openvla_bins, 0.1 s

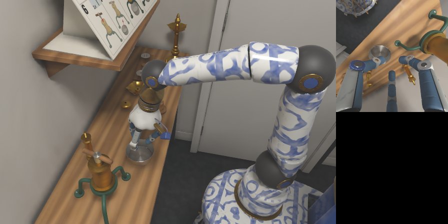R -88 87 777, -24 71 67, -96 -6 -28, 37, tips 0 -27 146, 23 13 147, -23 13 146. Base. Camera 773, 5 -72 -69

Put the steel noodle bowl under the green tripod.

130 133 145 127 128 140 66 128 128 128 128 128 128 128 128 128 128 128 128
